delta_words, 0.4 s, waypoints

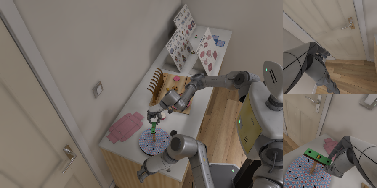R 2 1125 800, -3 98 -20, -99 0 15, 10, tips 16 32 133, 17 68 135, 7 49 68, -11 46 61. L -7 895 377, 0 100 0, 98 0 22, 104, tips 9 10 133, 25 -112 135, 6 -113 135, -11 -113 131. Base. Camera 1310, -5 73 69, 100 7 0

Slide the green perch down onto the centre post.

R right 1 up 6 close 10t501507498i501493498m500500500r500500499 L right 0 B500500500
